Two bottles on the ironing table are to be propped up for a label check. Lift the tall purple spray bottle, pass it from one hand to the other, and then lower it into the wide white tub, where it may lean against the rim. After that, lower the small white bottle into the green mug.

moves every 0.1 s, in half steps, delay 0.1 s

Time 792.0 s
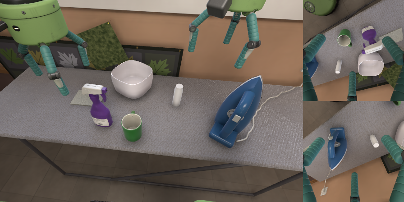C547 R536539324500600500401500512102e591498283 L453550316500600500401500512102e427508253

hold
L495508502498496495500
L485522504495490487500
L473540506492482477500
L462552508492476468500
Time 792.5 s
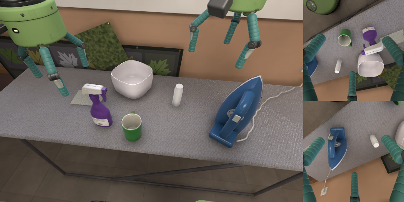C547 R537539324500600500401500512102e591498283 L452552316504600498400504509102e426509253

L457560510491472466500
L455562509490470463500
L457562510488470462500
L458562510488470462500
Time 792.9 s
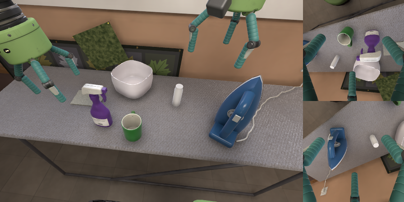C547 R536539324500600500401500512102e591498283 L445561317524597495403524493102e419521253

L458562510488472462500
L457562510487472464500
L456562511487472464500
L456562511489470465500
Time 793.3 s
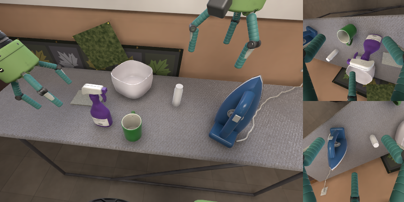C547 R536539324500600500401500512102e591498283 L438571319546589495413543475102e414534254

L456562511490470463500
L456560511490470463500
L456560511490470463500
L455560513489470465500
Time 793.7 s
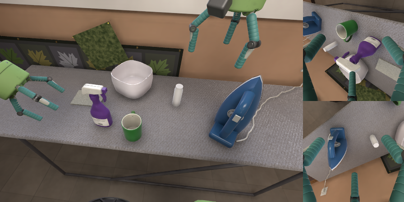C547 R537539324500600500401500512102e591498283 L430581321565576499430558458102e413540254

L462564518487470464500
L471568527487470464500
L486574542488470462500
L502580555488472462500
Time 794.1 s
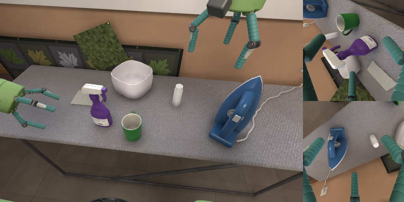C547 R536539324500600500401500512102e591498283 L424593325580559508456569442102e413553260

L516584568490472463500
L529584574491474466500
L531576570490476472500
L527562559492480477500
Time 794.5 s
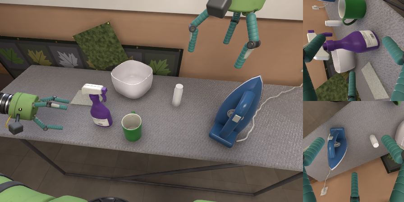C547 R536539324500600500401500512102e591498283 L427607336589542518480572433102e418570271

L518542540494486484500
L510522522
hold
hold
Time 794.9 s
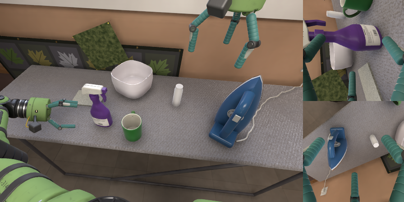C547 R536539324500600500401500512102e591498283 L430612342591536522489571430102e422575277

hold
hold
L522508505
L545518511
L568526514500502500500
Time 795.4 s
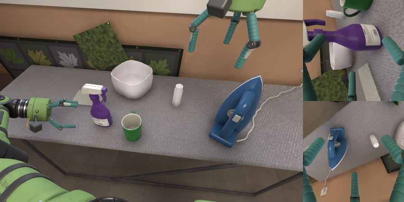C547 R536539324500600500401500512102e591498283 L430612342590536522489571430102e422575277

L577530518
L579530519502502501500
L575530519
L561524515
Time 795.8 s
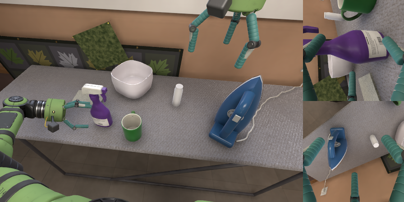C547 R536539324500600500401500512102e591498283 L444618345591537521488571431102e421578272

L545516511
L526510505
hold
hold
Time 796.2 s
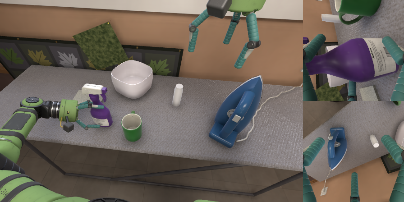C547 R536539324500600500401500512102e591498283 L451620347591537521487571431102e421579271

L500500500500500500460
L500500500500500500460
L500500500500500500460
L500498500500500500460
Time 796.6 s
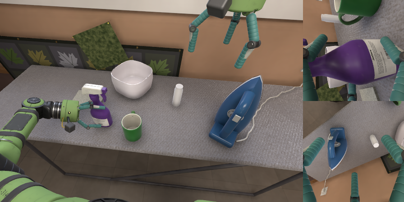C547 R536539324500600500401500512102e591498283 L451620347590537521487571431089e421579271

L501500498500500500490
L500500500498500499490
L500500500498500499490
hold
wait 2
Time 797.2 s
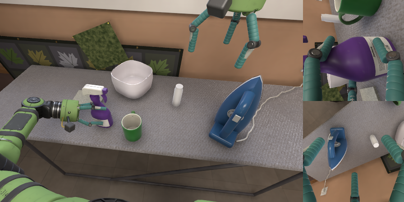C547 R536539324500600500401500512102e591498283 L451620347590537522487571431075e421579271

hold
R490504513501506509473 L504476502
R479506528501514518500 L507450503500502500500
R469510546501520529500 L512414507
R464510554503526534500 L516388509504502500500
R462512558503528538500 L520378509
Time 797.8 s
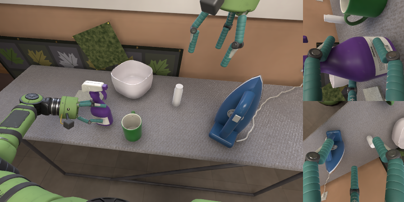C547 R533540328492600500402492518074e592499285 L452615347590537521487571431075e419576270

R459512559505528539500 L526378511504502500500
R459512561505528539500 L538386518504502502500
R456510562505528539500 L554400527506504502500e502478516
R457510564504530541500 L572422540507506503500
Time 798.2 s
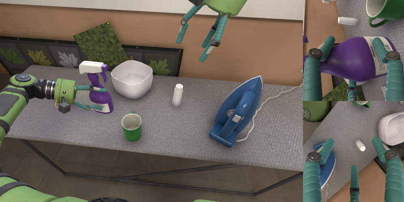C547 R527542338472596505410472532075e594504289 L456596349590538520486572432075e417569269

R457510564502530540500 L589446547509506504500
R460510563502530540500 L602470552510508507500
R460512563504528541500e513524516 L605488554510506507500
R458510562505528539500e511524516 L607498555510508507500
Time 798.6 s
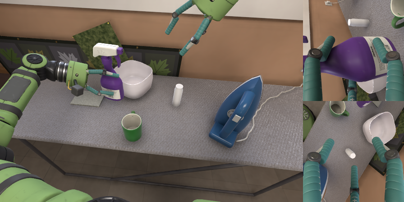C547 R520544348452587513425452546075e596509293 L469585356590540519481574435075e420570276

R459510561505528539500 L603502553510506507500
R460508557503528538500 L598504551510506507500
R465508555504526537500 L587504546508506506500
R472506545503522529500 L573502538507504503500
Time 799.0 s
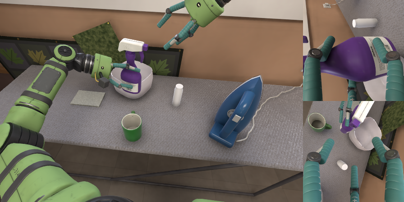C547 R512546360436573525448435556075e597514297 L488586367589543517474576441075e430575290

R479504534503516523500 L555500528506504502500
R485502520503510514500 L534500517
hold
L504498500
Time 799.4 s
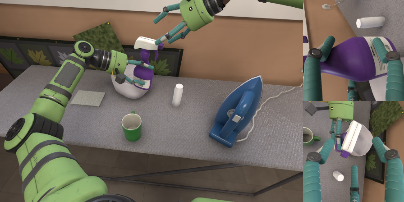C547 R509547366430564531462429559075e598516298 L497587371589544516472577443075e434576294

hold
hold
hold
hold
hold
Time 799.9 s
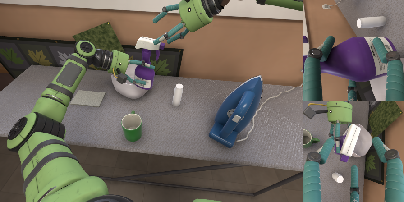C547 R508547366430563532463429559075e598517298 L497587372589544516472578443075e435576295

R502498496 L499496497
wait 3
R484514506
R468530514498500499500
R452544521
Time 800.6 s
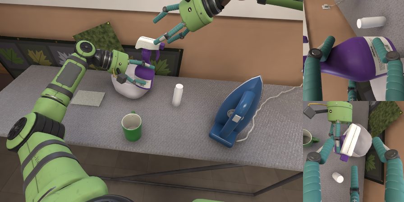C547 R508547366430563532463429559075e598517298 L497587371589544516472578443075e435576295

R447548523 L498498499
R453542519499502497500
R466532514
R480516507
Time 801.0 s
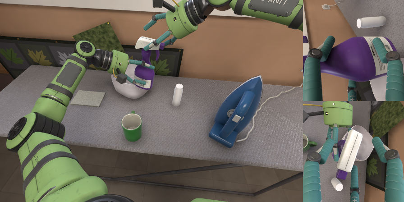C547 R500555370430564531462430560075e588523301 L497587372589544516472578443075e435576295

R493508501500500500500 L502496496
hold
R501500498500500500460
R501498498500500500460
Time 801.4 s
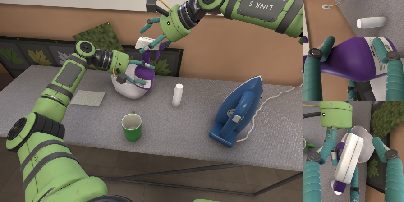C547 R497557371431565531462430561075e585525302 L497587371589544516472578443075e435576295

R499498497500500500460
R499498497500500500460
R499498497499500502460 L501500498
L501498498
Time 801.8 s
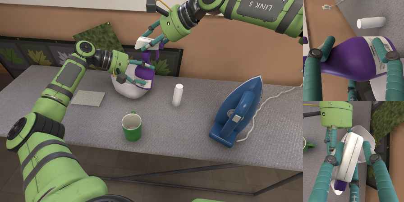C547 R497557371431565531462430561039e585525302 L497587371589543516472578444074e435576295

hold
hold
hold
hold
L500498500
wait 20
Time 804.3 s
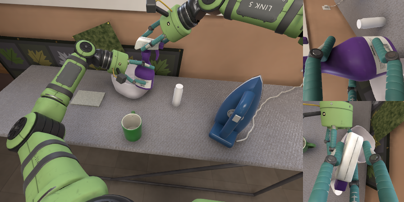C547 R497557371431565531462430560039e585525302 L497587371589544515472577443073e435576295

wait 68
L502500501502498501529
hold
hold
hold
L492496494
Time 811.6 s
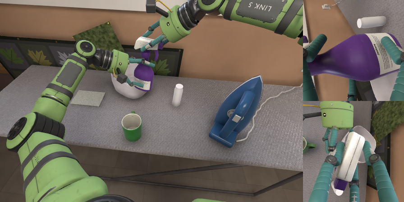C547 R497557371431565531462431561038e585525302 L497587372588544516472578444102e435576295

L463480490
L429464487502500501500
L402456495504498506500
L393458511510494513500
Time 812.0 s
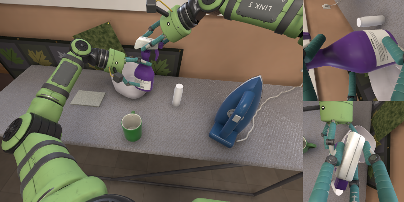C547 R497557371430565531462430561037e585525302 L490583370588544517472578444102e432574293

R503496503500506500500 L404474535517490522500
R506494511498512499500 L422490556521486531460
R510494517496518500500 L436504568525484537460
R512492523494522499500 L440512574526482540460
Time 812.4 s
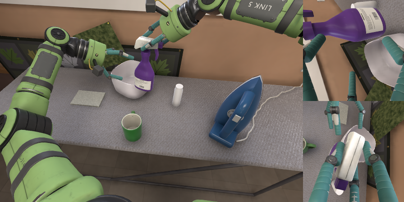C547 R497557371432565532463431562037e584524301 L476579375583551524466579448099e431569294

R513492525494526499500 L440516574528480541467e505474513
R513492525494528499500 L438520573528480541500
R512492523494526499500 L440526572529480539500
R512492523494526499500 L442534573527482538500
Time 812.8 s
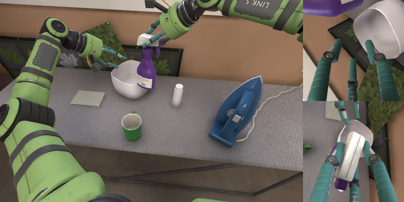C547 R499557376438567540473434570037e581523300 L465582389564564543452577457048e433565297

R511490520494522499500 L449546578526482540500
R510492517496520500500 L454556582526482540500
R509492515496516500500 L458564582527482538500
R507494509497512501500 L463564576526482535500
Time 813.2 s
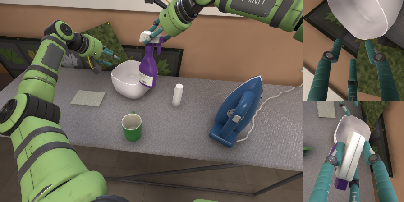C547 R501556379443569544481437575037e578522299 L457589400547568556442572462048e436565299

L471556562522486529500
L478542547516488522500
L488526528
R501496498500500500500 L494512513506496507500
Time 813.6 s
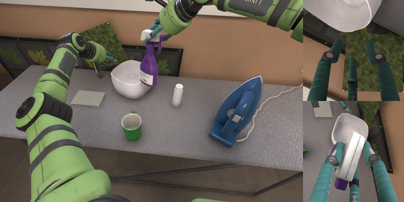C547 R502556381445570546485437577037e576522299 L451599412529567569432565466048e441568303

hold
hold
hold
L501504498
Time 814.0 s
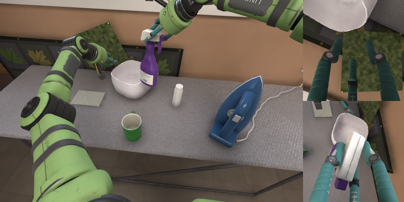C547 R502555381445570546485438577037e576522299 L451600413527566570431564466048e441569303

L503524503
L506550507498498499500
L508572512
L508582512
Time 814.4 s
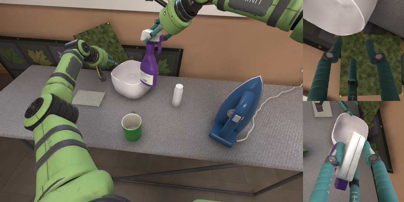C547 R502555380445570546485438577037e576522299 L451604413527566570432564466048e442570304

L506574511
L505556509
L503534503
hold
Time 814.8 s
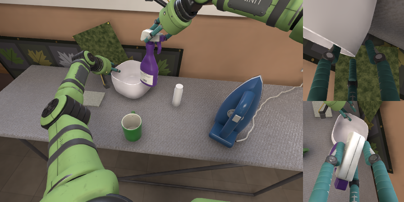C547 R502556381445570546485438577037e576522299 L452616416527566570432564465048e448574306

hold
L501500498499498502460
L500498500499500502460
L500498500500500500460
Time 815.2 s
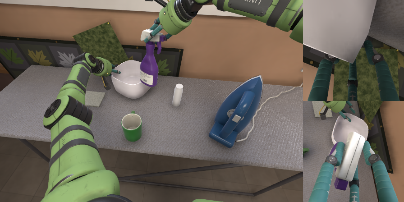C547 R502555381445570546485438577037e576522299 L453618416526567570432564465035e449575307

L500498500500500500476
L501498498
hold
hold
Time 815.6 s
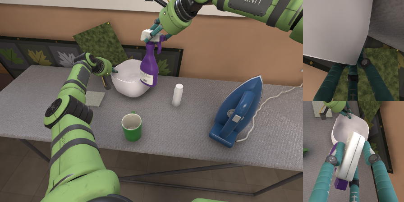C547 R502556381445570546485438577037e576522299 L453618416526567570432564465011e449575307

hold
hold
L513498486
L526496470
L540498452
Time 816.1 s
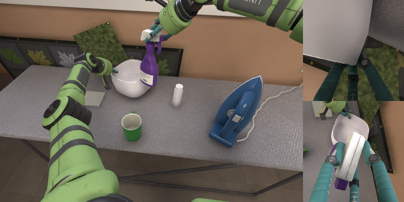C547 R502556381445570546485438577037e576522299 L454617414526567570431564464011e446576305

L550498439e433510443
L558498431
L561498430
L562500431
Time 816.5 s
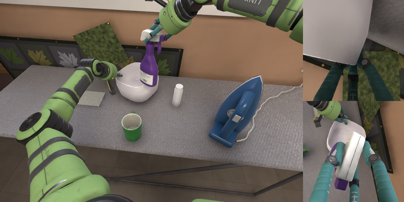C547 R502556381445570546485438577037e576522299 L461617406525567570431563464011e438577298

L558500436
L549498447
L536498457
L523498473
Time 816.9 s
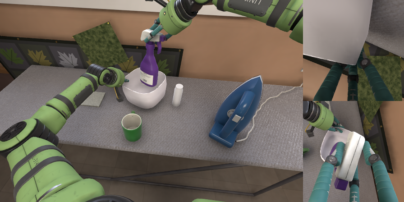C547 R502556381445570546485438577037e576522299 L470617395526567570431564464011e431577290

hold
hold
hold
hold
R502522501501502498500
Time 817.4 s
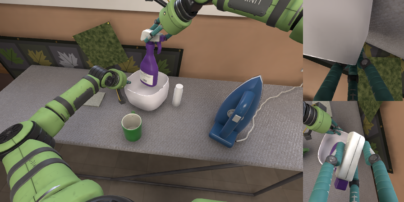C547 R502556381445570546485438577037e576522299 L472617394526567569431564464011e430577289

R502552505500502496500
R503584508501502494500
R501600507501500494500
R502608505
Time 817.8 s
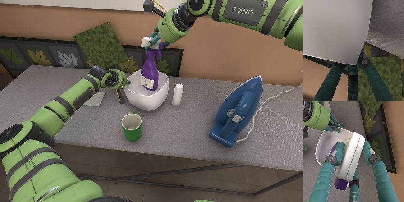C547 R502565382448571547484438577037e576525300 L472617393526567570431564464011e430577289

R502604501
R502590496
R502572496
R502552496
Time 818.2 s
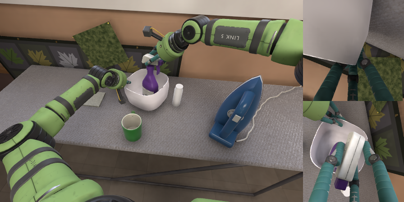C547 R502582382449572547483438576037e577531303 L472617394526567569431564464011e430577289

R502536496
R500526496
R502520496e504516506
Re502512505
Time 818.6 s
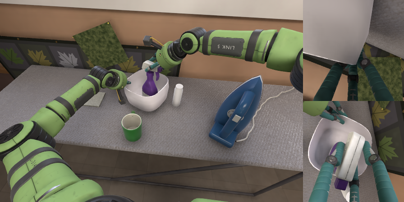C547 R502588382448571547484438576037e577534304 L472618394525567570430563465011e430578289

hold
hold
hold
R500498500500500500500
hold
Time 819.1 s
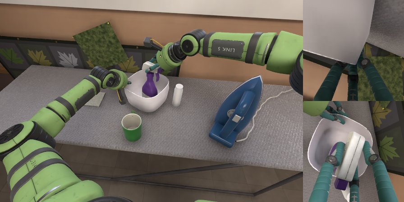C547 R502589382448571547484437576037e578536304 L472618393525567570430562465011e431578289

hold
hold
R498500499500500500537 L498496499502500501500
R502498496501500498500 L498496499506500507500
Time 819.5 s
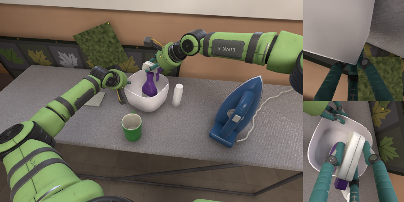C547 R502589382447571547484437576037e578536304 L472618394525567570430562465011e431577289

R515478485500500496500 L500496500507500509500
R532450470 L500496500505500509500
R549422458 L492498508
R558410451 L484498517
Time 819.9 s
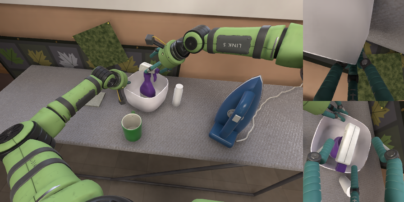C547 R505584380449572547483438576074e580531303 L472617394521567571427559466011e431577289

R574410454 L470498535
R587420459 L459498545
R604438471 L452498556
R618452479 L449498558
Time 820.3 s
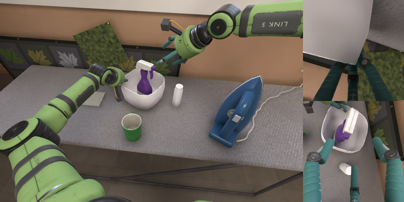C547 R517570373449571548483437576074e594517298 L467617399521567571426559467011e432577291

R626464485e608478466 L450498561
R628466486 L449498558
R627470487 L453498554
R626470487 L458498547
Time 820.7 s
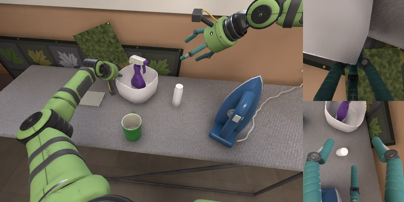C547 R537564370449571548483437576074e611512293 L458617409521567571426559467011e438577298

R620470489 L466498538
R611472489 L475498528
R591478491 L484498517
R569484493 L492498509503500499537
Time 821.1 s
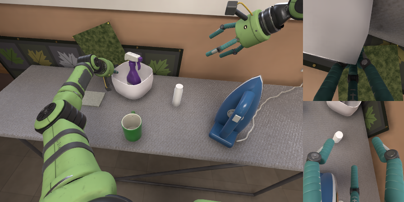C547 R557559368449572547483438576074e627513286 L453617415521567572426559467011e445576304

R541490496
hold
hold
R502500501
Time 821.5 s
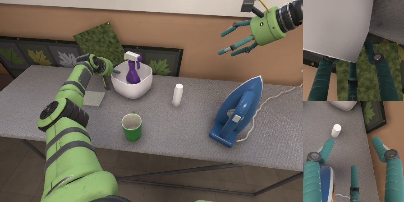C547 R564557367449572547483438576074e633515283 L452617416521566572426559467048e447575305

hold
hold
hold
L499470493500500500529
L497440486
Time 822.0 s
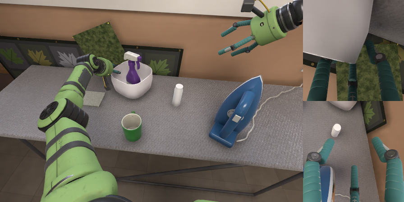C547 R564557368449572547483438576074e633515283 L452617416521566572426559467048e447575305

L498406473497500501500
L506394457492502503500
L527406433482506507500e448450469
L549432408471508511500e454454471
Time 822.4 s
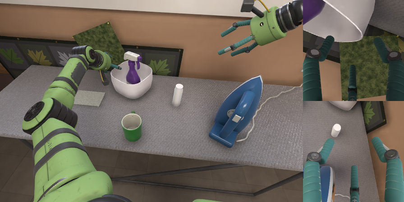C547 R564557368449572547483438576074e633515283 L452605412521567571426558467077e440571302

L565456391462510516500
L572470383460512518500
L578474385457512519500
L584478390457514519500
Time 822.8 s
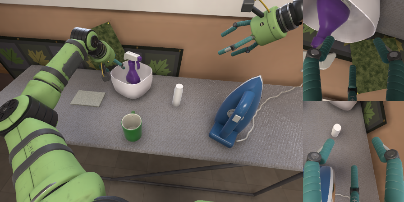C547 R564557368449572547483438576074e633515283 L463595394518581555419544461077e433564297

L597482402457512519500
L610488417458512517500
L625496438461512516500
L633502459466510514500
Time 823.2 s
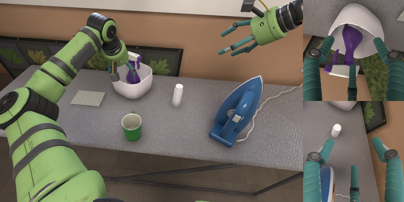C547 R564557367449572547483438576074e633515283 L476592380512592537414529458077e436561301

L637510481471510511500e604484571
Re497492497 L639514497474508510500e617484568
L637518505476508509500e630482563
L638520509479506508500
